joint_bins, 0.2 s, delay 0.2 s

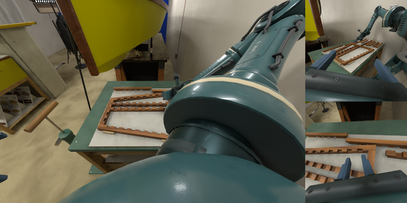R joints 22 118 -72 137 -6 -45 -53, 311 -511 87, 66 -40 -64, -53 -85 -1, 30. L joints 35 28 -18 89 -58 89 -77, 446 97 216, -25 -97 -7, -94 26 -21, 110. Torso joints 341. Base. Head -53 43. Camera 79 -66 493, 44 -58 -69, -80 -60 0

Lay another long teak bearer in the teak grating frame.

128 126 129 129 146 108 135 70 128 128 128 128 128 128 128 255 128 128 128 128 128 128
